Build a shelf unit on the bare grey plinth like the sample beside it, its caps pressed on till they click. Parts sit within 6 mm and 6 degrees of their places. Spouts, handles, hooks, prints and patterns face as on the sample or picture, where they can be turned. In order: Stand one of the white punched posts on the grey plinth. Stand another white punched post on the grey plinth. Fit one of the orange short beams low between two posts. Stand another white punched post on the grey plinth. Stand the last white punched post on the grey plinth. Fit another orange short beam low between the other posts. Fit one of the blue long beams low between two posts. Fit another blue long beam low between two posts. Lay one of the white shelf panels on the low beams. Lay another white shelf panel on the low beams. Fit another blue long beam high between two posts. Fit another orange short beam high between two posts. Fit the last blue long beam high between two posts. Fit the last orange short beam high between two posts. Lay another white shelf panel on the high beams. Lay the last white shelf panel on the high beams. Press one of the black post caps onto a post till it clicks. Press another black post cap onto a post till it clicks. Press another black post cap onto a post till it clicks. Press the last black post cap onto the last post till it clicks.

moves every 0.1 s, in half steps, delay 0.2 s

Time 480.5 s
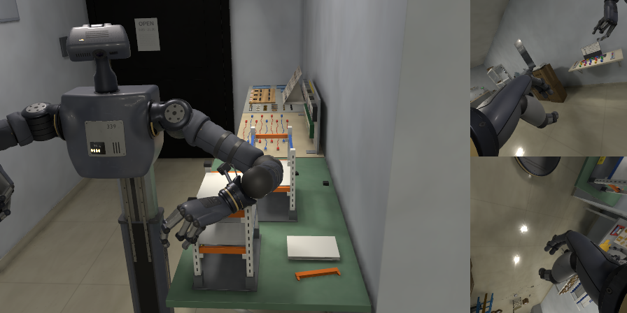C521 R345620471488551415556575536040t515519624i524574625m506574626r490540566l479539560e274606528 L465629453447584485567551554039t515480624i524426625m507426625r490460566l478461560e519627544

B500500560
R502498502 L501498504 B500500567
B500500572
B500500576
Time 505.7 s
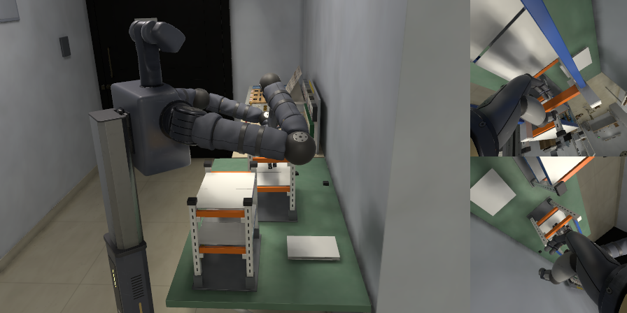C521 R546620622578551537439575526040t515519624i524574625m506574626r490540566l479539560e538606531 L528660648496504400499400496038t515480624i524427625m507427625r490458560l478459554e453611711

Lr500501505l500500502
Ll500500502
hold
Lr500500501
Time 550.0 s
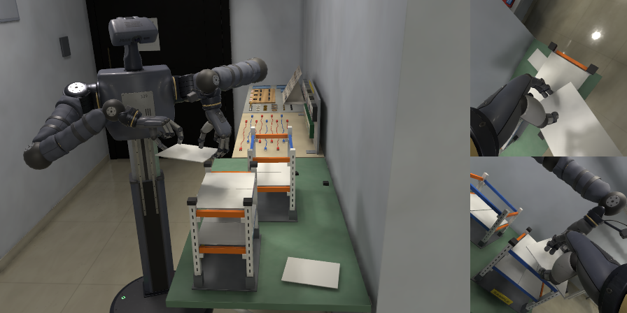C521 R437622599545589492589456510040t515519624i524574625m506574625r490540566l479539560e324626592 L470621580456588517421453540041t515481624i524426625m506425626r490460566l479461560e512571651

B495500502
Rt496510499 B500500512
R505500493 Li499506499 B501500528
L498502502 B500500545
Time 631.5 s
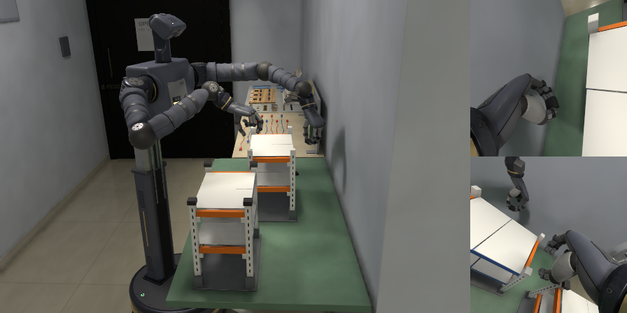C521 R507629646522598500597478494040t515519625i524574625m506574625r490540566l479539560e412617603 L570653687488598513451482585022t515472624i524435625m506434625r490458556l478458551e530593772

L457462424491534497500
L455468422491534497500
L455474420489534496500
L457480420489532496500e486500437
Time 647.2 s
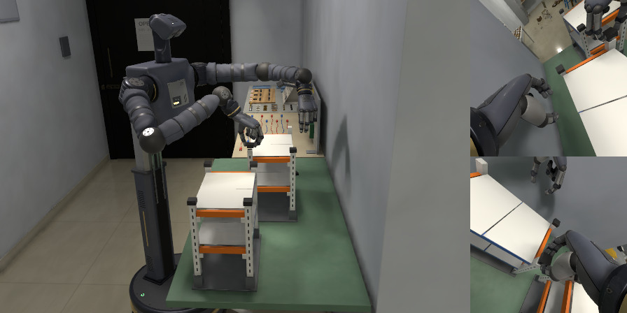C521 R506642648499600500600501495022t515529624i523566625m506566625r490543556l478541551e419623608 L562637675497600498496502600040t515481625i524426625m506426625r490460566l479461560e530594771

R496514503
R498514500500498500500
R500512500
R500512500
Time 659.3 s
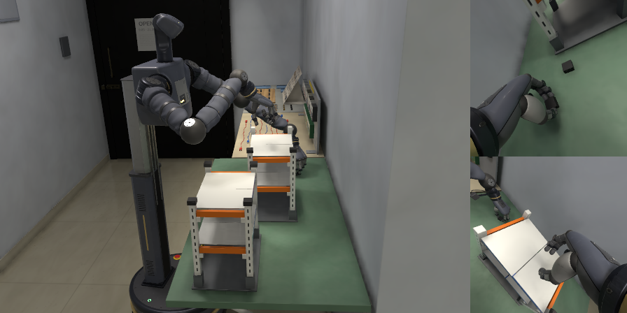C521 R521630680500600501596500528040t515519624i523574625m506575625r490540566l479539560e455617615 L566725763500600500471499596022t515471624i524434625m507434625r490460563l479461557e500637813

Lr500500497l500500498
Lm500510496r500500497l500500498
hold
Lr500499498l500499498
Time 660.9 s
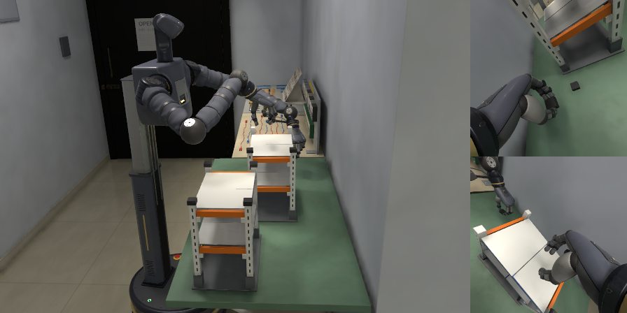C521 R521630680500600501596500528040t515519624i523574625m506575625r490540566l479539560e455617615 L563691758498600499481501598022t515472624i524435625m507435625r490458556l478459551e501621827

L485396472500510502500e508450511
L487396468500510502500e514452500
L488398463498510502500e512458496
L487400459498510502500e518462485
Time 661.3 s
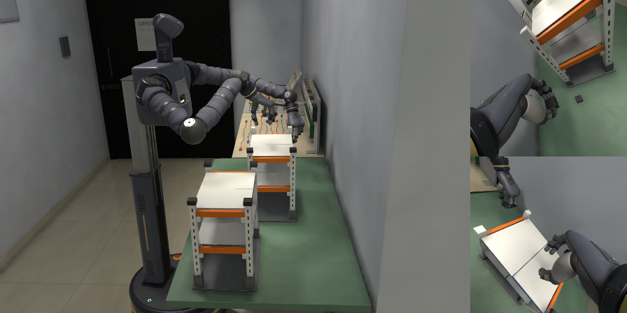C521 R521630681500600501596500528040t515519624i523574625m506575625r490540566l479539560e455617615 L560671753498600499487501599022t515472624i524435625m507435625r490458556l478459551e503611829

L488404453498512502500e521460476
L489408445500512500500e525464466
L488418437500512498500e526466459
L487432429502514498500
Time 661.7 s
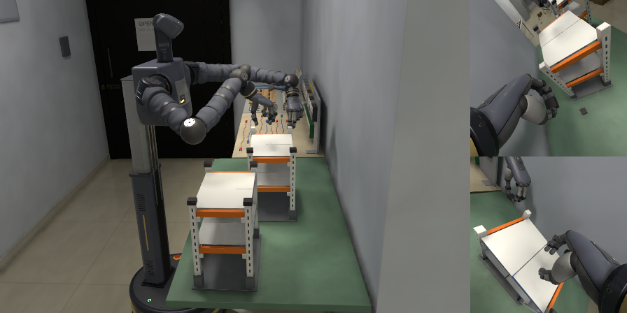C521 R521630681500600501596500528040t515519624i523574625m506575625r490540566l479539560e455617615 L558650743497600498495502600022t515472624i524435625m507435625r490458556l478459551e507602825

L487454421502514498500
L486476415501512496500
L489496431501508496500
L492506453
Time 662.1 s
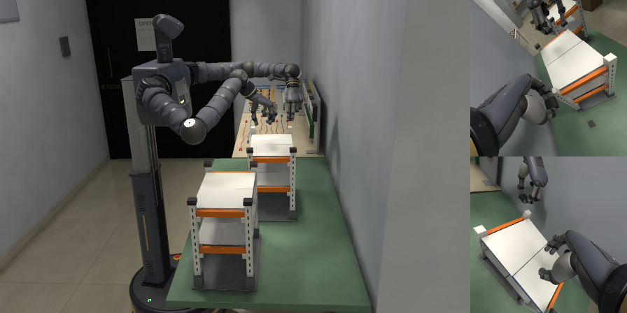C521 R521630680500600501596500528040t515519624i523574625m506575625r490540566l479539560e455618615 L555639726499600500505500600022t515472624i524435625m507435625r490458556l478459551e512598813

L496512476
L497510492
L498506500
Lt503480494r500499499
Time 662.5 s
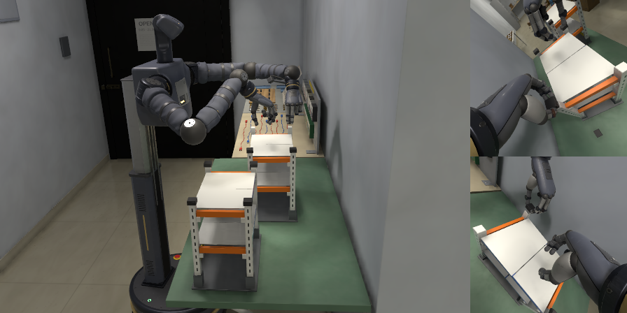C521 R521630680500600501596500528040t515519624i523574625m506575625r490540566l479539560e455618615 L554641719500600500506500600022t515472624i524435625m507435625r490458556l478459551e514599808

hold
hold
hold
L500504500
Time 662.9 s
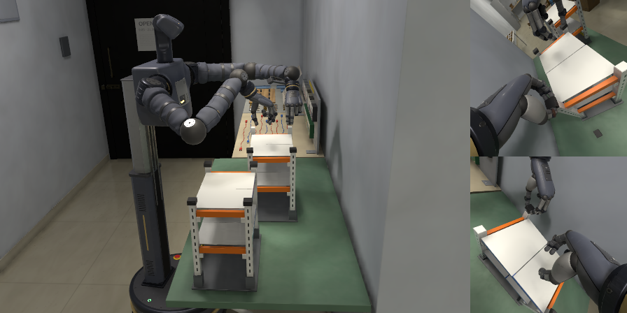C521 R521630680500600501596500528040t515519624i523574625m506575625r490540566l479539560e455618615 L554641719500600500506500600022t516472624i524435625m507435625r490457556l478459551e514599808

L502508500
L502512498502502500500
L502512498
L500514498
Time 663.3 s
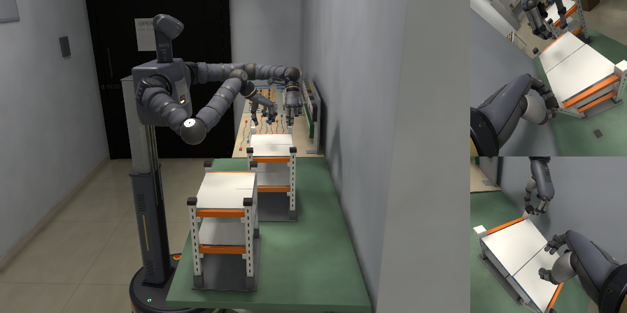C521 R521630681500600501596500528040t515519624i523574625m506575625r490540566l479539560e455618615 L554643719500600500507500600022t516472624i524435625m507435625r490457556l478459551e514600807

L500516500
L500514500
L500510500
L500504500
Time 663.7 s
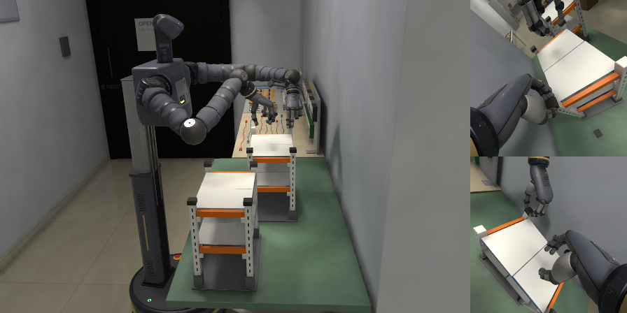C521 R521630680500600501596500528040t515519624i523574625m506575625r490540566l479539560e455618615 L554646719500600501507499600022t516472624i524435625m507435625r490457556l478459551e514601807

L500502500
hold
hold
L500502500t503475491i498513496m499512495r500500501
L500504500t505460481i497521492m498520491
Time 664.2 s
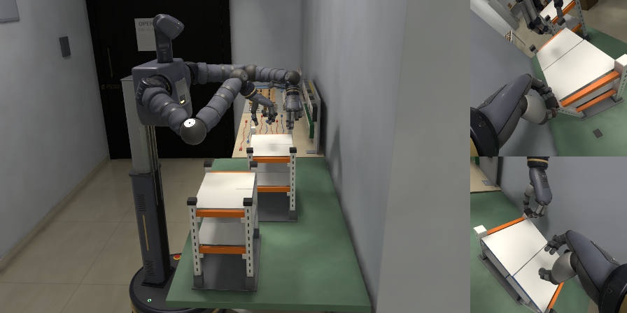C521 R521630680500600501596500528040t515519624i523574625m506575625r490540566l479539560e455618615 L554647719500600501507499600022t516472624i524435625m507435625r490457556l478459551e514601807

L500506500t507451471i496527489m498525487e500496500
L500508500
L500512500t507450470i497528488m499525487r500500499
L500518500
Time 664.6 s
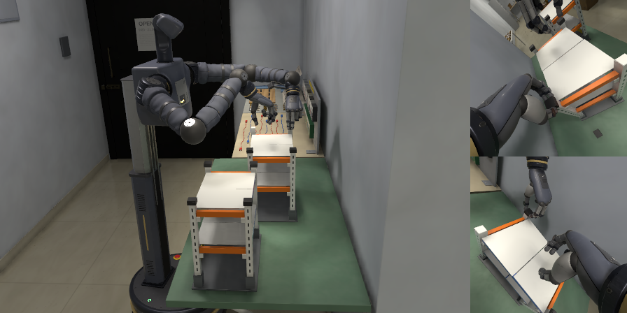C521 R521630681500600501596500528040t515519624i523574625m506575625r490540566l479539560e455617615 L554647719500600500507500600020t516470624i518435625m506436625r490457557l478459551e514601807

L502524500t506451470
L502528500t505452473i493524490m496524488
L500532502t504456478i492521492m496521490
L500536502t504460480i495520492m495519491
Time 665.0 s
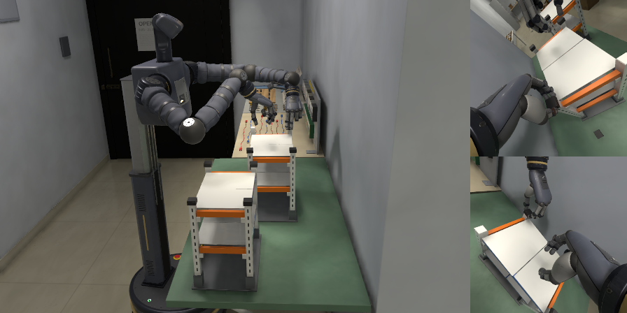C521 R521630681500600501596500528040t515519624i523574625m506575625r490540566l479539560e455617615 L554648718501600500507500600020t516471624i523436625m510436625r490457556l478459551e514602807

Lt505461482m496518492
Lm499519492
Lt507455477i497523491m500522490
Lt507453474i497524490m499523489
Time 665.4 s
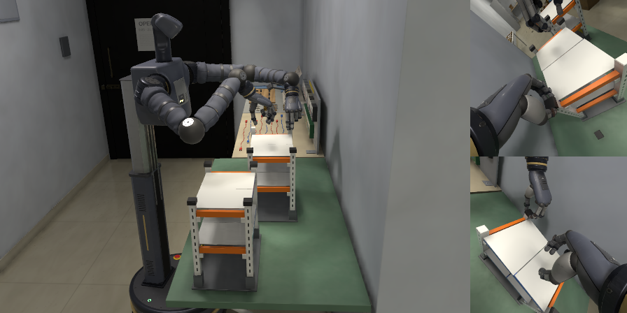C521 R520630681500600501596500528040t515519624i523574625m506575625r490540566l479539560e455617615 L554648718501600499507501600020t514472624i523437625m506436625r490457556l478459551e514602807

Lm496522489
L501524504503498504500t506454475i494523490
L502510502t509456476i492515493
L504502499
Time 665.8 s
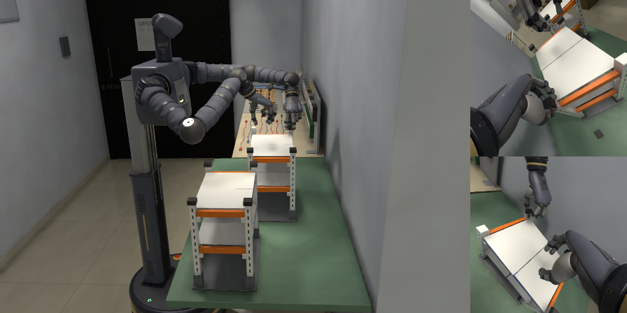C521 R520630681500600501596500528040t515519624i523574625m506575625r490540566l479539560e455617615 L554648719501600500507500600014t511468623i527446622m501433625r490457556l478459551e514602807

L506496499t512458477i495515493m503528487
L504492497500498500500m503529486
L506490497t512460478m501528486
Lt514463481i498513493m499527487
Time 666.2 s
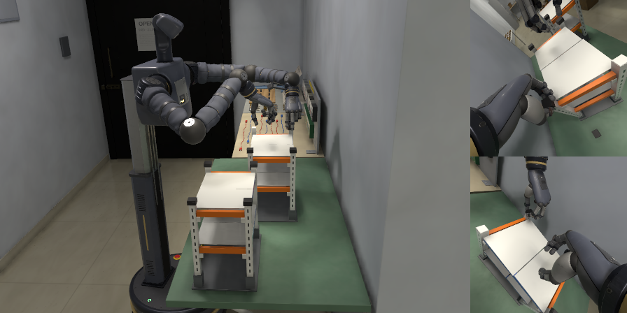C521 R521630681500600501596500528040t515519624i523574625m506575625r490540566l479539560e455617615 L553648719499600501507499600014t507467622i523444623m506431626r490457556l478459551e514602808

L508490497t514465483i498512494m498526488
Lt514467485i498511495m500524489
Li499506498m505523490
Lt511473490i499504498m503518493
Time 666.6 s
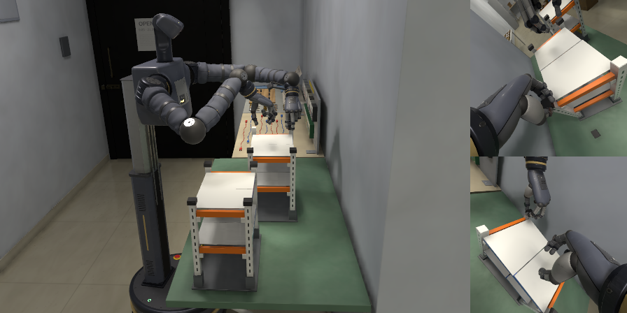C521 R521630681500600501596500528040t515519624i523574625m506575625r490540566l479539560e455617615 L553648719499600501507499600013t507467622i522448622m501432626r490457556l478459551e514602807

L508494497t503491498i499502499m498507498
L506496497t499501500i499500500m497500500
Lt499502500i499499500m498499500
L508498499t500503499i500497499m498497499
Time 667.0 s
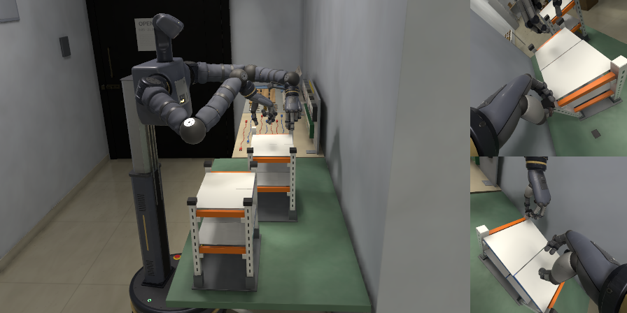C521 R521630681500600501596500528040t515519624i523574625m506575625r490540566l479539560e455617615 L553648719500600501506499600016t507469623i523447622m502430627r490457556l478459551e514602807

Lt500503499i500495500m498496499
Lt504511500i501483502m501490499r500500503l500501501
Lt506510502i500478504m503493500r500501504l501502505
Lt506507502i501476504m504499500r500502507l500501504
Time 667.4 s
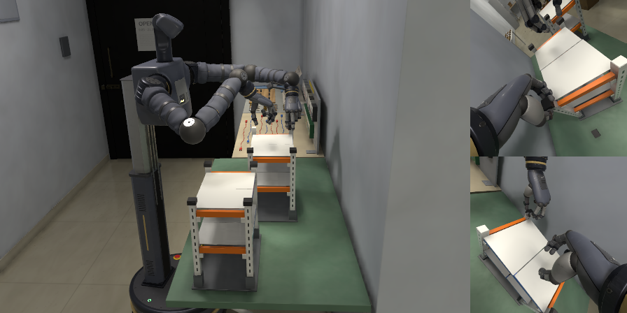C521 R521630681500600501596500528040t515519624i523574625m506575625r490540566l479539560e455617615 L553648720500600501506499600025t508474622i523443622m501424626r490458557l478459551e514602808

Lt504502501i500476502m503504499r500501504l500501503
Li499476502m502504500r500499503l500500502
Lt502500500i499476501m501504499r500500502
R503502493 L504500489i499495500m501502500l501500502
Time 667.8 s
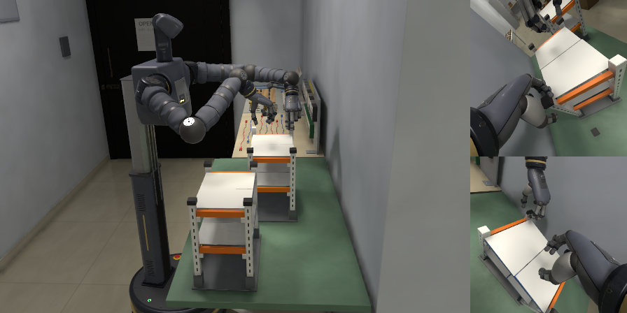C521 R521630681500600501596500528040t515519624i523574625m506575625r490540566l479539560e455617615 L553647720500600500506500600043t514481624i524421625m505424625r490459563l478461556e514602808

R500500500 L502492500i501509500r500500502
L499484508i501512500r500500502l500500502
L500478512i501509500r500501501
L500478524500496498500i500504500r500501501
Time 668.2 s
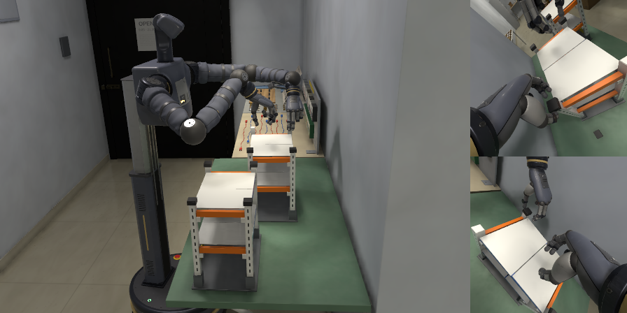C521 R521630680500600501596500527040t515519624i523574625m506575625r490540566l479539560e455617615 L554646719500600501506499600043t515481624i524421625m506426625r490459565l479461558e514601807

L500478540499494496500e489486542
L499480557498496498500e483484555
L497484571498496500500
L494506574
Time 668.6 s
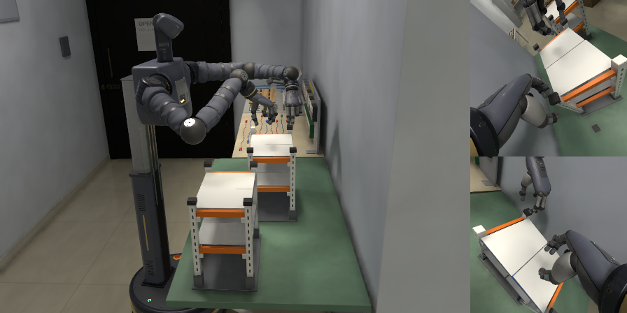C521 R521630680500600501596500528040t515519624i523574625m506575625r490540566l479539560e455617615 L554642727502600500503500600041t515481624i524425625m506426625r490460566l478460559e512598815

L492532566500496502500
L491562546
L494578527500498502500
L496592513e491534508
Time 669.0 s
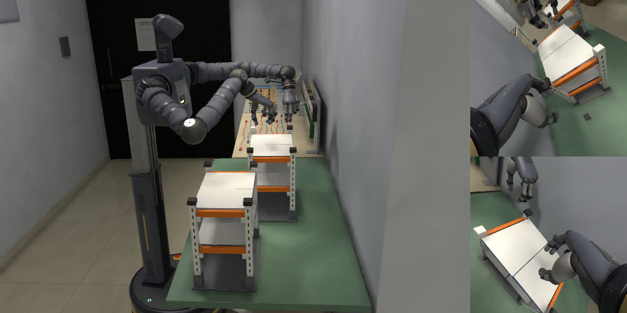C521 R521630681500600501596500528040t515519624i523574625m506575625r490540566l479539560e455618615 L553648741501600499500501600041t515481624i524425625m506426625r490460566l478460559e506601826

L499600506e494538499
L500604500e496542490
L500606498e499546484
L499604496e499546480
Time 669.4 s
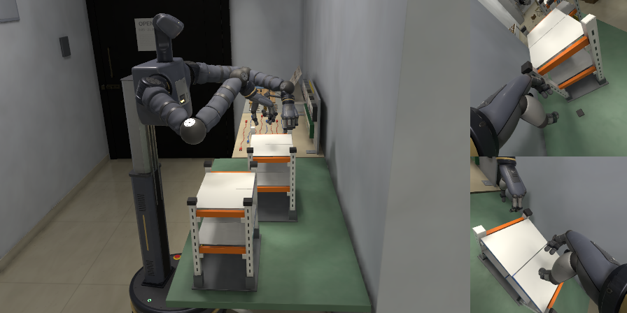C521 R521630681500600501596500528040t515519624i523574625m506575625r490540566l479539560e455617615 L553672743500600499500501600041t515481624i524425625m506426625r490460566l478460559e505610826

L499604492500498500500e498548476
L501602492e498548472
L499602492
L499602494
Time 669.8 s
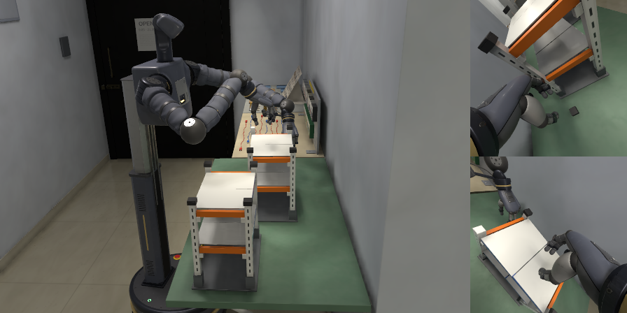C521 R521630681500600501596500528040t515519624i523574625m506575625r490540566l479539560e455617615 L553692741500600500499500600041t515481624i524425625m506426625r490460566l478460559e505620821

L501598494
L501582494
L499562496
L500536498
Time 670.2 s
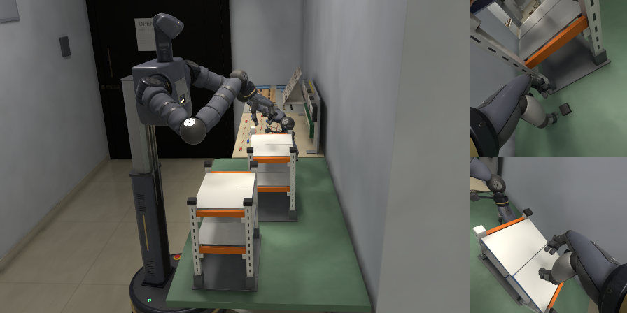C521 R521630681500600501596500528040t515519624i523574625m506575625r490540566l479539560e455617615 L553714740500600500499500600041t515481624i524425625m506426625r490460566l478460559e503632813

L500518500
L500508500
hold
hold
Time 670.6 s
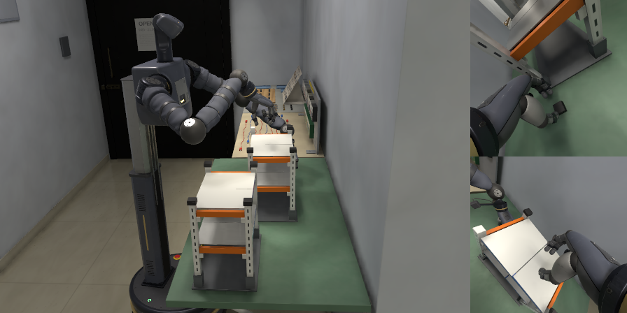C521 R521630681500600501596500528040t515519624i523574625m506575625r490540566l479539560e455617615 L553718740500600499499501600041t515481624i524425625m506426625r490460566l478460559e502635810

hold
L497500507500502500500
L494502511
L495512509e500498502
L497522505502500500500
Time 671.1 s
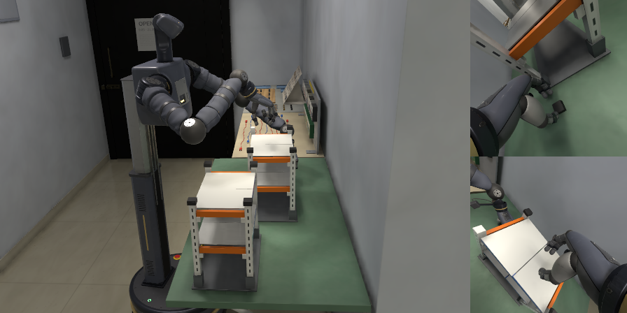C521 R521630680500600501596500528040t515519624i523574625m506575625r490540566l479539560e455617615 L552718741500600500500500600041t515481624i524425625m506426625r490460566l478460559e501635811

L498526502
L500526500
L500518500
L500510500
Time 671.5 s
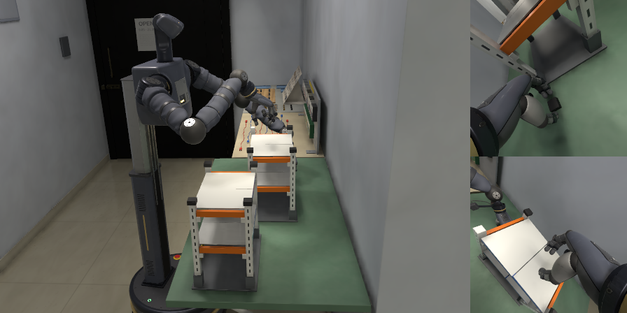C521 R521630680500600501596500528040t515519624i523574625m506575625r490540566l479539560e455617615 L552724741500600500500500600041t515481624i524425625m506426625r490460566l478460559e501637809

hold
hold
hold
Lt500493500i500508500m500508500
Lt500489500i500511500m500512500
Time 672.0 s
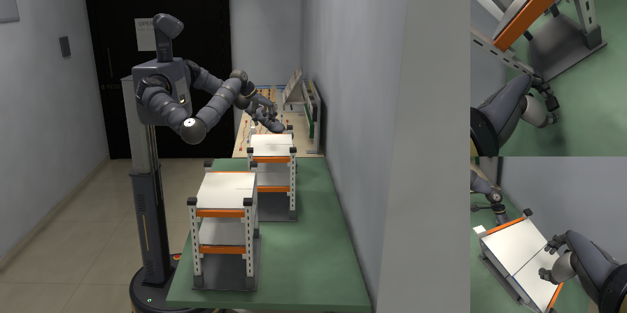C521 R521630681500600501596500528040t515519624i523574625m506575625r490540566l479539560e455617615 L552725742500600500500500600041t515481624i524425625m506426625r490460566l478460559e501638808

Lt500489500i500510500m500507500
Lt500497500i500505500m500505500
Lt500498499i500501500m500503499
Lt501490497i499504498m500506497r500500497l501500498
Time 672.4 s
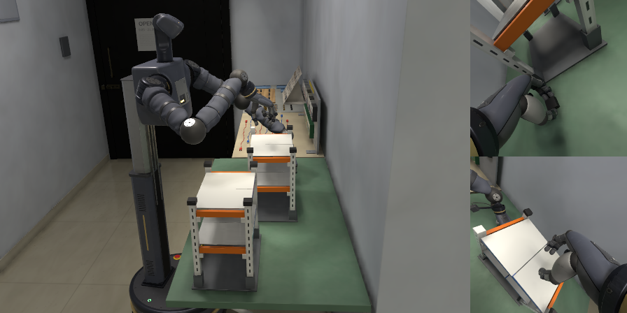C521 R521630681500600501596500528040t515519624i523574625m506575625r490540566l479539560e455617615 L552725742500600500500500600024t515473625i524434626m506434626r490460566l478460559e501638808

Lt502481494i498507497m500508496
Lt502481494i499508497m499509496r500500497l501500497
Lt502481495i499509498r500500497
Lt501482495m499510497l500500498
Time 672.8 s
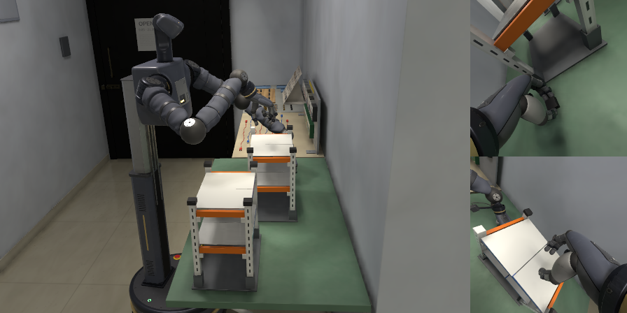C521 R521630680500600501596500528040t515519624i523574625m506575625r490540566l479539560e455617615 L552725742500600500500500600022t515472624i523435625m507436625r490460564l479460557e501638808

Lr500500497l500500498
Lr500500497l500500498
hold
L500498500r500499497l500499498
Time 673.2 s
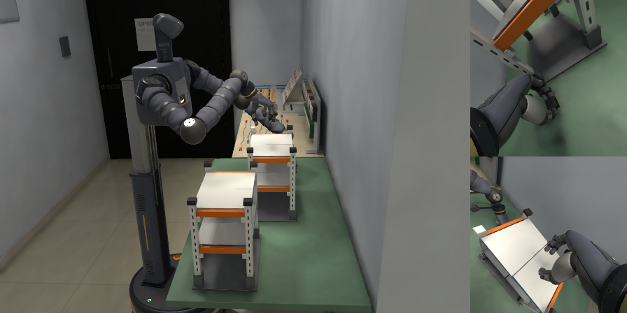C521 R521630681500600501596500528040t515519624i523574625m506575625r490540566l479539560e455617615 L552725742500600500500500600022t515472624i524435625m506436625r491460560l479460555e501638808

L500496500
L500490500
L498482500r499499499l500499499
L498468502
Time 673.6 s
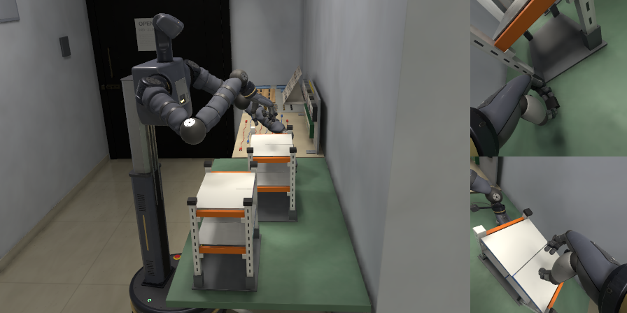C521 R521630680500600501596500528040t515519624i523574625m506575625r490540566l479539560e455617615 L552724741500600500500500600022t515472624i524435625m506436626r491459557l479459552e501637809

L496450501
L496430503r500498499
L494408503e509448545
L492396503e509440545
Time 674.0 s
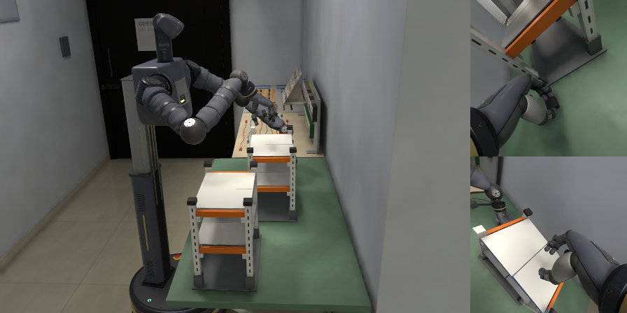C521 R521630681500600501596500528040t515519624i523574625m506575625r490540566l479539560e455617615 L551716742501600500500500600022t515472624i524435625m506436626r490458557l478459552e502632815

L490390504e505440544
L488390504e504442538
L486392502
L482394499
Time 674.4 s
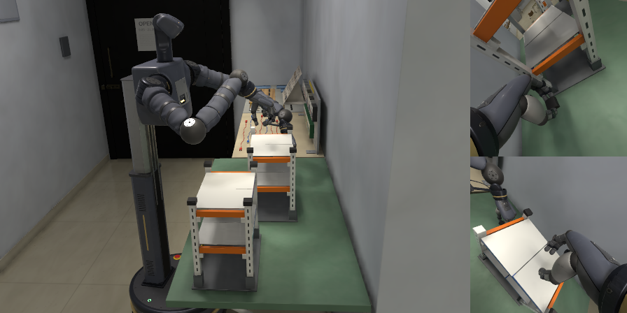C521 R521630681500600501596500528040t515519624i523574625m506575625r490540566l479539560e455617615 L549690743501600500500500600022t515472624i524435625m506436626r490457556l478458551e503619824

L475394498
L465398494
L453404485500500500500e496450523
L442410479
